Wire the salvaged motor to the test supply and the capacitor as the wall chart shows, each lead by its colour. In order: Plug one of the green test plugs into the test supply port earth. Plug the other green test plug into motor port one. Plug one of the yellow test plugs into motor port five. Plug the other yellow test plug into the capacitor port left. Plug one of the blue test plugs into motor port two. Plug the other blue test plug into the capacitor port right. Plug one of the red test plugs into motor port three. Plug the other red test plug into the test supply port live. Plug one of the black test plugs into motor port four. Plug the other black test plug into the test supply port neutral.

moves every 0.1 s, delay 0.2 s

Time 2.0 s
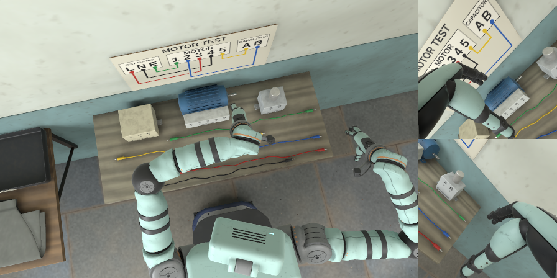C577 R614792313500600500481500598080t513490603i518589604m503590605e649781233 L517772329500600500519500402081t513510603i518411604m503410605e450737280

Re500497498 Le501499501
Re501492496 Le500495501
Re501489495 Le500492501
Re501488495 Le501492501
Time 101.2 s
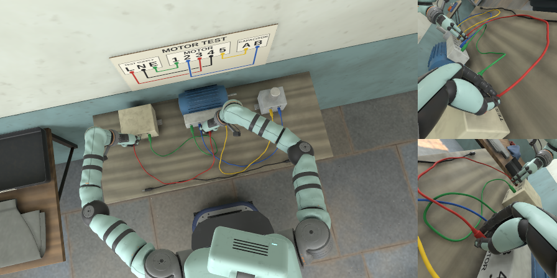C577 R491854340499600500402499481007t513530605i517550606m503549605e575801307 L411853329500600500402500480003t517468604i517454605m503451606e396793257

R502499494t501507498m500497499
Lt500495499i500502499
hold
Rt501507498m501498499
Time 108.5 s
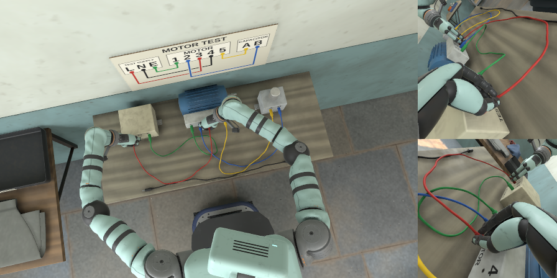C577 R490853345500600500402500480005t518531604i518547605m503550606e569801308 L411853329500600500402500480002t516468604i518455604m503451606e396793257

Rt497505499m500497499 Li500502499
R501498499 Lt498497499m500503499
Rt499506498 Lt498499500i500501500m500502499
Rt497505498m500498499 Lt498500500i500500501
Rt497503499i500498500m500499499 Lt499500500i500501500m500501499
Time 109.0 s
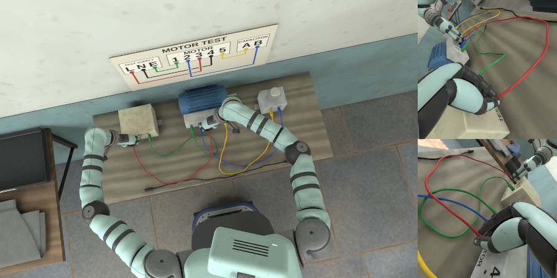C577 R490853345500600500402500480005t516531604i518547605m503550606e570801308 L411853329500600500402500480003t516469604i518455605m503451606e396793257

R501499499t497497499i500503500m500503499 L501499499t500499500i500500499m500501500
R501499498t497491500i500509500m500507500 Lt500501500i500499499m500499500
R501498498t497490500i500511500m500508500 L501499498t500501500i500498500m500498500
R501495498t498491500 L501496498t500502500i500497500m500497500
R501489497t499496500m500505500e502493503 L501491497t500503500i500497500m500497500
R504482496e506489504 L502484495t498509500i500491501m500492500
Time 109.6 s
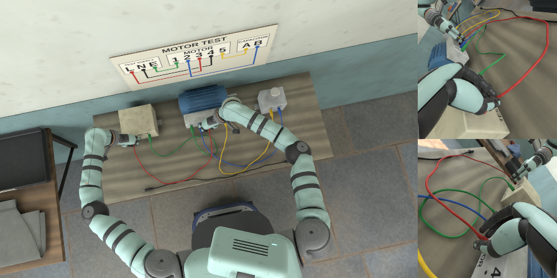C577 R490853344500600500402500480020t513523604i518556605m503555605e571801308 L411853329500600500402500480006t516470604i518454604m503449606e396793256

R509476494m500501500 L503478492i500490501m500493499
R519476490 L505478488500497500500t497506500
R531480485500502500500m500499500 L507482483500493500500t498503500i500496500
R536487484500507500500 L508487481500489499500
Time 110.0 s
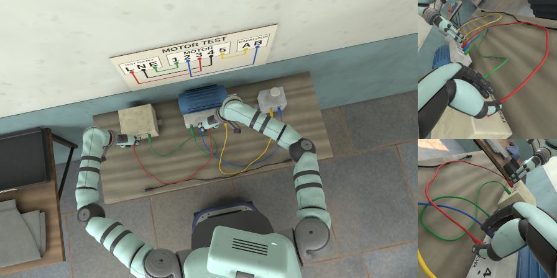C577 R493845343500600501402500480026t512520604i518559605m503559605e578796309 L411846327499600501402500480022t515478605i518444605m503442606e391789252

R533494487499513500500 L507491482500485499500
R530499489499516500500 L506495483499484500500
R528500489499517500500 L506497484499484500500
R527500489499517500500 L506498484500484499500
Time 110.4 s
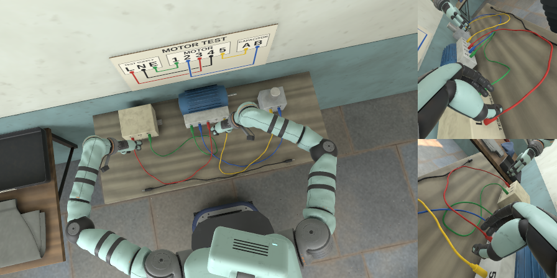C577 R507841337500600501400500495026t512520604i518559605m503558605e597793306 L414842319499600500408499461025t513479605i518442605m503441605e385784240

R527500489499517500500 L506499484500484499500
R528499490500518500500 L506499484500484500500
R528499490500518500500 L506499484500484500500
R527499489499517500500 L506499484500484499500
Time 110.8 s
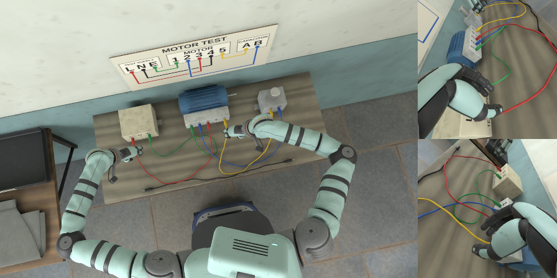C577 R519842332500600500402500522026t512520604i518559605m503558605e611791300 L416842312499600500420499440025t513479605i518442605m503441605e382779230

R527500489500517500500 L506499484500484499500
R527500489500518500500 L506499484500484500500
R527499489499518500500 L506500484500483500500
R527500489499517499500 L506500484500483500500
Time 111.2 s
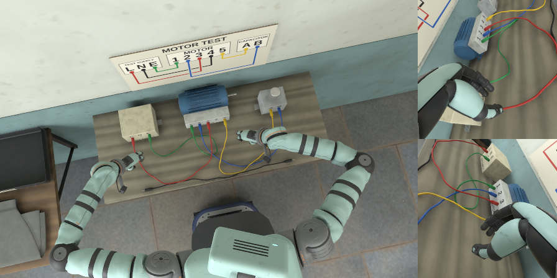C577 R532842327499600501414499551026t512520604i518559605m503558605e622788292 L419842304500600500440500420025t513479605i518442605m503441605e381772223

R527500489500517499500 L506499484500484500500
R527499490500518500500 L506499484500484500500
R527499490500518500500 L506500484500484500500
R527500489500517500500 L505500484500484500500
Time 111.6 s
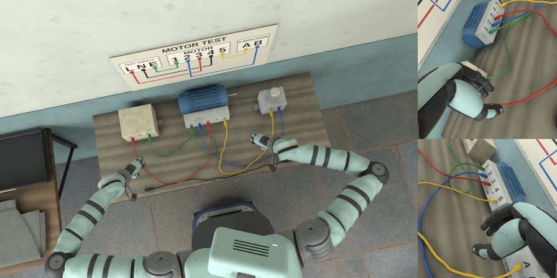C577 R544842323500600500431500572026t512520604i518559605m503558605e631785284 L422842298500600500463500407025t513479605i518442605m503441605e380768217

R527500489500517500500 L506501484500483500500
R527499489500517499500 L506502484500483500500
R527500489500518499500 L505503485500483500500
R526501489500518500500 L505505486500483500500
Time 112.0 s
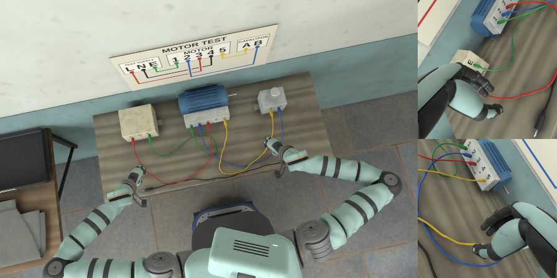C577 R555842319499600500449499586026t512520604i518559605m503558605e637781275 L424843292500600500484500401025t513479605i518442605m503441605e380768214

R526503489499517500500 L505507487500484500500
R526509490499515499500 L504510487500485500500
R526518490500511499500 L504515489500486500500
R520524491500506500500 L503519492500490500500
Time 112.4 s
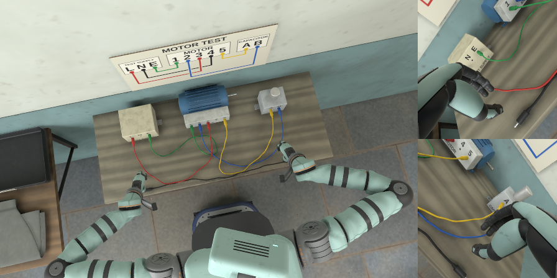C577 R568845314500600500476500597026t512520604i518559605m503558605e641777268 L426847285500600500512500401025t513479605i518442605m503441605e380773213

R510526495 L502521495
R503520498 L501517498
R501508499 L500507499
hold
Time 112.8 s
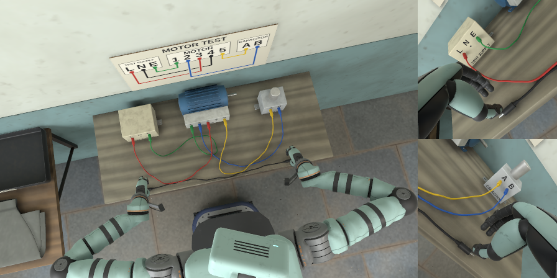C577 R573855312499600500482500598026t512520604i518559605m503558605e642781265 L427855283500600500521500402025t513479605i518442605m503441605e380782214

hold
hold
hold
R499499500 L500499500
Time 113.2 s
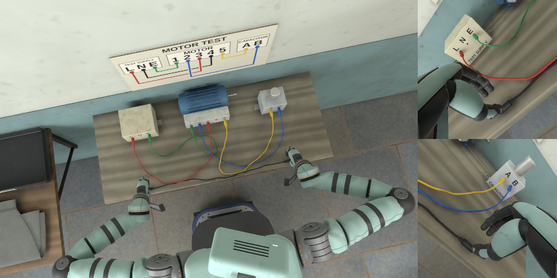C577 R574856311500600500481500598026t512520604i518559605m503558605e643781265 L427856283500600500520500402025t513479605i518442605m503441605e380782214

L499500500
R500498500
hold
L500498499
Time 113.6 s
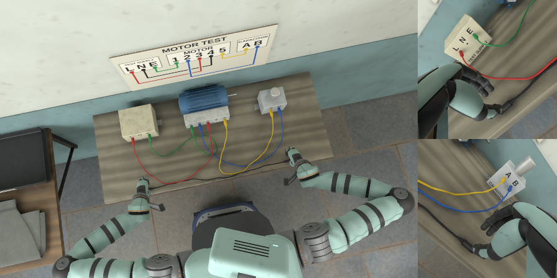C577 R573856312500600500481500598026t512520604i518559605m503558605e642782265 L426856283500600500520500402025t513479605i518442605m503441605e380782214

R500499499
R500505498t500502500i500498500m500499500 L501504499500499500500t500499500i500502500m500502500
R500515497500499500500t501504500i500497500 L501514498t500494499
R500521496t500502500i500498500m500499500e498514501 L501519498500499500500t500497500i500501500
R500520497501499499500t500501500 L501519498
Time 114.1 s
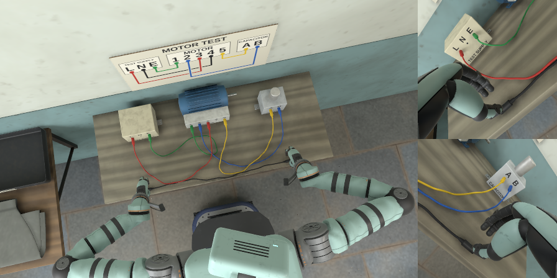C577 R573858311500600500481500598024t512521604i518558605m503558605e642784265 L427858283500600500521500402024t513479605i518443605m503442605e381785214

R500516498t500505499i500496499m500498500 L501515499500499500500t500495499i500503499m500502499
R500511499t500499500i499500500m500501500 L500510499t499500500i500500501m500501500
R500506499t500504500i500497500m500499500 L500505499t500496499i500502500m500502500
Rt500499500i500500501m500498500 Lt500502500i500500501
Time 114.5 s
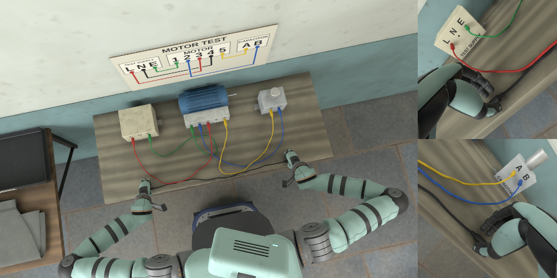C577 R573866311501600500480500598018t513525604i518555605m503556605e641790265 L427866283500600500523500403017t513474604i518445605m503444605e382791214

Rt500501500i500499500m500499500 Lt500499500i500502500
Rt501506499i500496499m500498500 Lt500502501i500501500
Rt501509498i500494498m500497499
Rt501513496i500492497m500496498 Lt500497500i500506500m500505500
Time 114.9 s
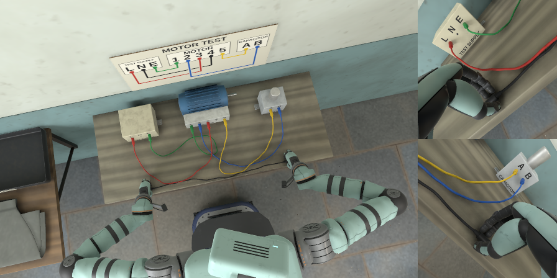C577 R573867311501600501480499598017t513525604i518554605m503555605e641790265 L427867283500600500523500403016t513474604i518445606m503445605e382792214

Rt502515495i499492497m500495498 Lt500496500i500505500
Ri499493498 Lt500496500i500507499m500505500
Lt500496500i500508499m500505500
Ri500492498 Lt500501500m501500500
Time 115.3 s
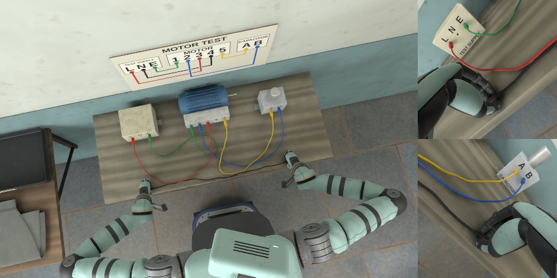C577 R573867311501600500480500598008t513530603i517550604m503552603e641790265 L427867283500600500523500403010t513472604i518448606m503449605e382792214

Rt502512496 Lt500498499i500502499m500501499
Lt501490496i500506497m500503498
Rt501513496m501497500 Lt501483494i499510496m500505498
R499495499 L501495499t502482494i499511496m501506498
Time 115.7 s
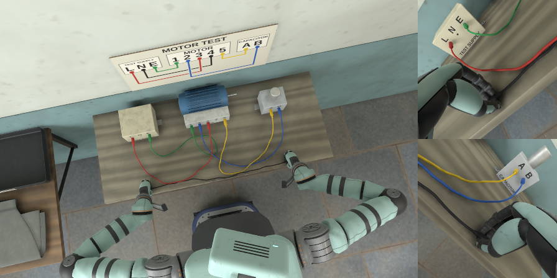C577 R573867311501600501480500598007t513530603i517549604m503551603e641790265 L427867283500600500523500403008t513471604i518450605m503450605e382792214

R498485499 L502486499t501484494e497488503
R495474499500498500500t502513495i499490496m500495498 L503478500500503500500
R490466499500496500500 L504476501500508500500
R486466500500492500500 L504478502500513500500
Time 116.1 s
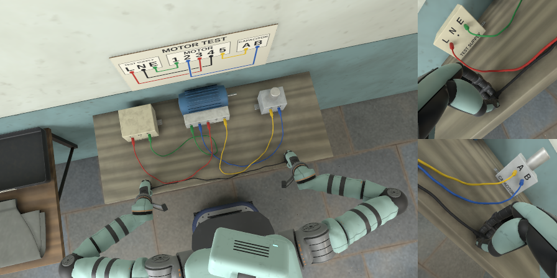C577 R572861311501600500479500598007t513531603i517550605m504552605e642787266 L428862283500600500521500402006t513469604i517451605m504451605e381787215

R483472501500486501500 L503481503500516499500
R479479504499482501500 L501484505500517499500
R476485506499481500500 L501485506500518500500
R474489507500481500500 L500486509500518500500
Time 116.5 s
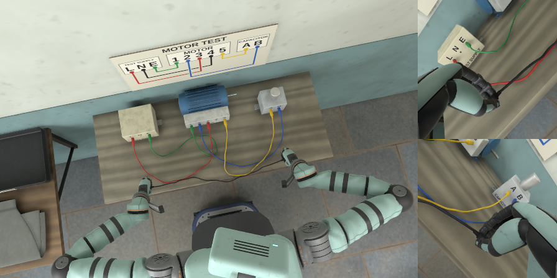C577 R566850311500600501464500593007t513531603i517549604m504551604e641780269 L429854284500600500502500400006t513469604i517450605m504450605e380777215

R473493508500482500500 L500487511500518500500
R473496508500482500500 L499488511500518500500
R473498508500482501500 L498490512500518499500
R473498508500481501500 L498492514500518499500
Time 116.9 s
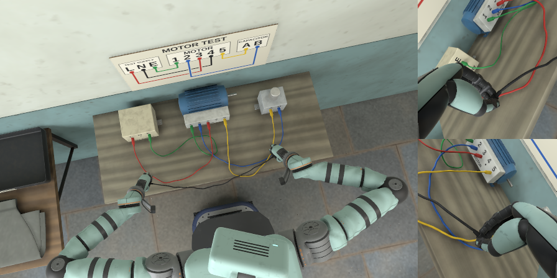C577 R552847316501600500436501577007t513531603i517549604m504551604e636783277 L429849290500600499471499404006t513469604i517450605m504450605e380771216

R472497508500481501500 L498494514500518500500
R472497508500482500500 L497496515500518500500
R473498508500482500500e480502522 L496497515500518500500
R473498507500482501500e477501522 L496497515500517500500m500507497
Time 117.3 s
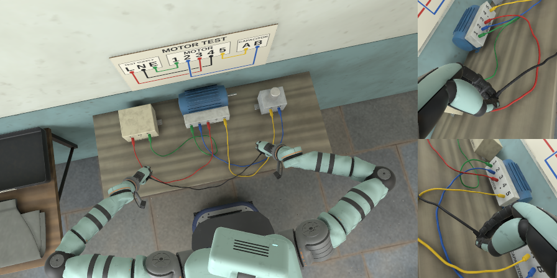C577 R541846319501600500419501558007t513531603i517549604m504551604e628786286 L428846295500600499449499414006t513469604i517450605m504450605e380770221

R472497507500482501500 L497497515501517500500
R473498508500481500500 L498497515501518500500
R473497508500481500500 L498498514500518500500
R473497508500482501500t501513496i500489496 L497499515500518500500
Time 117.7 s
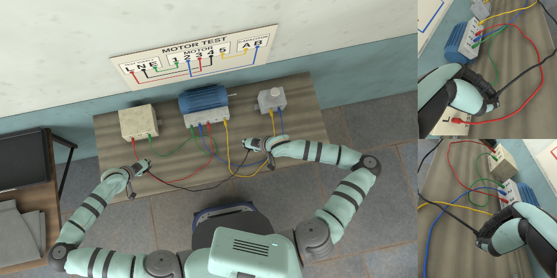C577 R529846323501600499406501533007t513531603i517549604m504551604e618787296 L426846303500600500428500431006t513469604i517450605m504451605e381774228

R473498508500482501500 L497499515500518500500
R473498508501482500500 L497500515500518501500e507512523
R473499508501482500500 L497501515501517501500e509512526
R473502510500483500500 L498503514500517500500e510512524
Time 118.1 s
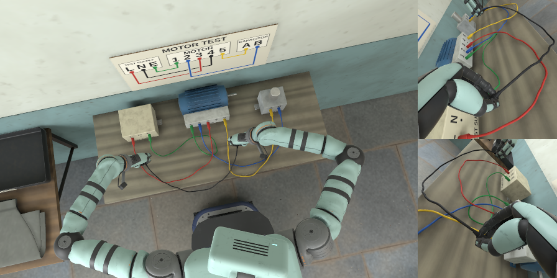C577 R516846327501600499400501505007t513530604i517549604m504551604e605789304 L424846310500600499411500454006t513469604i517450605m504451605e384780237

R471506513500487500500 L498505514500517500500
R475512515501492501500 L498509515500513501500
R485518514 L498514515
R494516510 L499513511
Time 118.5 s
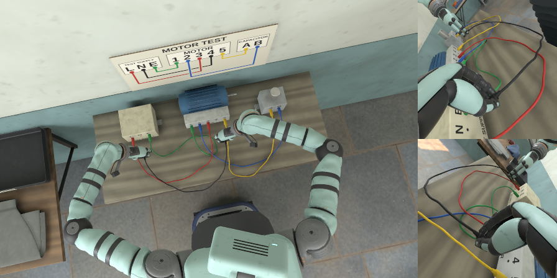C577 R504848333501600499402501482007t513530604i517549605m504551604e589794308 L423849317500600499402500478006t513469604i517450605m504451605e388785247

R500506504501500500500 L500506504
R502500500
L501498498501500500500
hold
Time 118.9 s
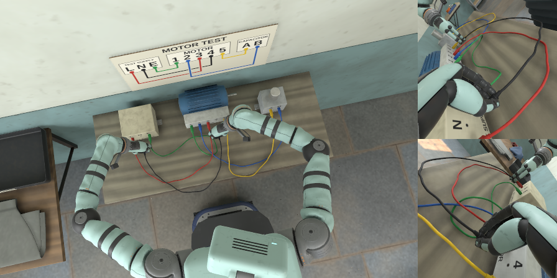C577 R501854337501600500402501480007t513530604i517549604m504551604e585797308 L422854321500600499402499481006t513469604i517450605m504451605e391789250

hold
hold
hold
L502498499
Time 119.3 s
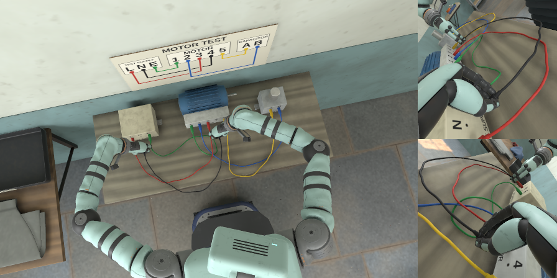C577 R501854337501600500402501480007t513530604i517549604m504551604e585797308 L422853321500600500402500481006t513469604i517450605m504451605e391789250

hold
hold
hold
R501498505499502500500 L499498506500502500500
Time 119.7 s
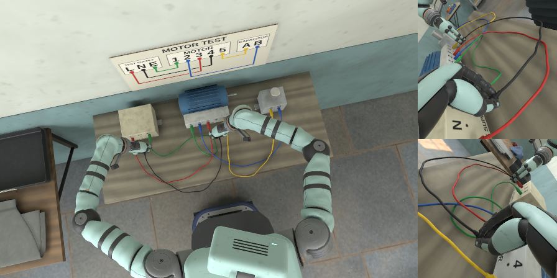C577 R501854337501600500402501480007t513530604i517549604m504551604e585797308 L422853321500600500402500481006t513469604i517450605m504451605e391789250

R501497512499504500500 L498497511501503500500
R500498513499504500500 L498497512501503500500
R500498510500503500500 L498497509501503501500
L499498504
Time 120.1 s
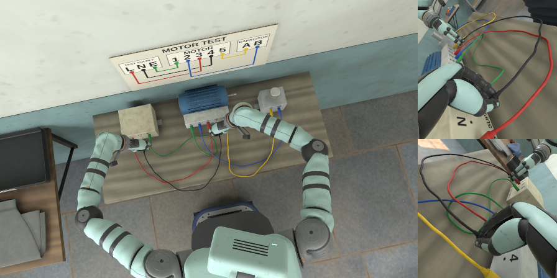C577 R500853341501600498401500484007t513530604i517549604m504551604e583797308 L421853325500600500401500484006t513469604i517450605m504451605e393790254

L501498500t502485495
R501498499500500500500 L501497499500500500500
hold
hold
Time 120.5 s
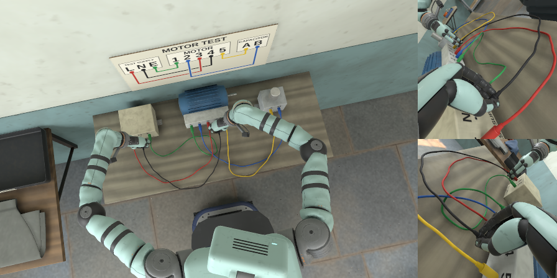C577 R500853342501600499401501486007t513530604i517549604m504551604e583797309 L421853326500600501401500486006t514470604i517451605m504451605e394790256

R500498502 L500499503
R499498505 L499499505
R499499506 L500499505
R499499505 L500498505
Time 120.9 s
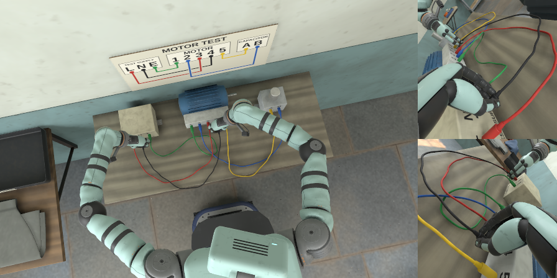C577 R500853344501600498401501486007t513530604i517549604m504551604e581797309 L420853328500600501401500486006t514470604i517451605m504451605e395790257

R499498504 L500498505
R500498505 L500498505
R501498505 L500498504
R500499505 L499499505
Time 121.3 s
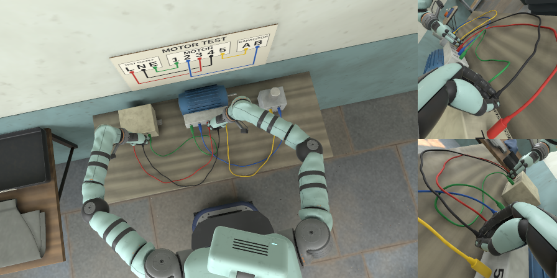C577 R499853346501600498401501485007t513530604i517549605m504550604e579797309 L420853330500600500401500486006t514470604i517451605m504451605e397791260

R500499505 L499499506
R500500506t499513495i500490496 L499499506t499485494
R500500506 L499499505
R501499505 L499499505
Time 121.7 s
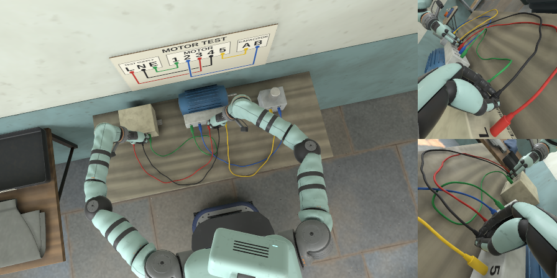C577 R499853348501600498401501485007t514530604i518549605m504550604e577797309 L419853332500600500401500486006t515470604i517451605m504451605e399792262

R501499504
hold
Lt496486494m500507496
hold
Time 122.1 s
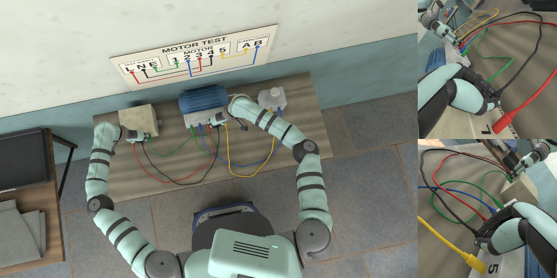C577 R499853348501600498401501485007t515530604i518549605m504550604e576797309 L419853333500600501401500486006t516469604i517451605m504451605e400792263

Rt496513495
Rt497510496i499493497m500497499 Lt497489496i500509497m500505498
R501499502t499503499i500498499m500499500 L500499501t499496499i500503499m500502499
R501499501t500499500i500501500m500501500 Lt500501500i500499500m500499500
R501499500t500499500i500501500m500501500 L500499500t500501500i500499500m500499500
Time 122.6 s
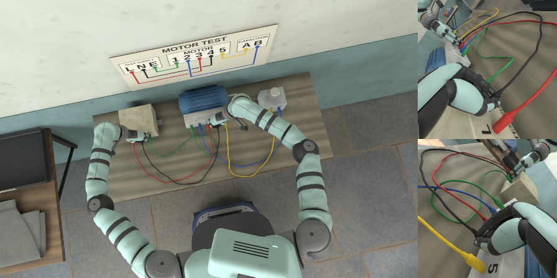C577 R499853348501600498401501485007t515530604i518549605m504550604e576797309 L419853333500600501401500486006t516470604i518450605m504451605e400792263

R501499498t500499500i500501500m500502500 L501498498t500501500i500498500m500498500
R502498494501499500500 L502498495500499500500t500502500i500498500m500498500
R502498491501497500500 L503498492500497500500m500498500
R502499489501497501500m500499500 L504498489500496500500
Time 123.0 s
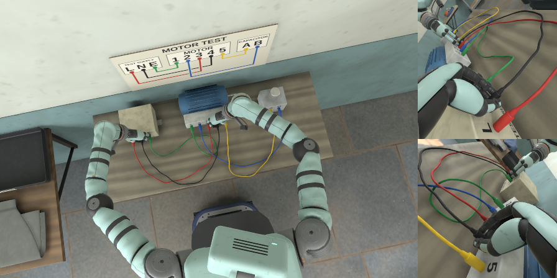C577 R499854349501600499401501485011t515528604i519551605m504552604e577797309 L419854333500600500401500486011t516472604i518448606m504449605e399792262

R502499488501497501500 L505498489500496500500t499501500i500499500
R502499492 L503498493t498501500m500499500
R501499497t500499500
Rt499498500i500501500m500501500
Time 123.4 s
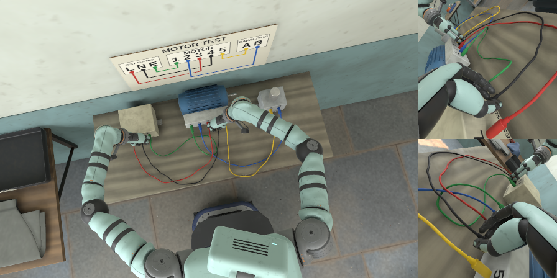C577 R499854344500600500402500481011t515528604i519551605m504552604e580798309 L420853329499600500402500480014t516473604i518447606m504448605e395791257

Rt498498500 Lt499501500
Rt498502500i499499501m500499501 Lt498498500i500504500m500502500
Rt498504500i499497501m500497501 Lt498496500i500506500m500504500
Ri499496500 L501499498m500504500
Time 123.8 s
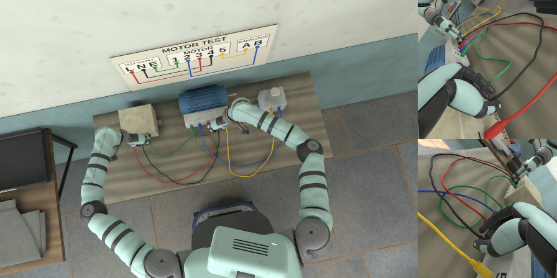C577 R499854344500600500402500481013t514526604i519552605m504552604e580798308 L420854329500600500402500480015t514474604i518447606m504447605e395791257

Rt500502500i500498499m500499500 Lt500498500i500503499m499500500
Rt501506498i500496498m500498499 Lt500495498i500504498m500501499
Rt501509497i500495498m500497498 Lt501493498i500505498m500502499
Rt500505499i500498500m500498499 Lt500496499i500502500m500501500
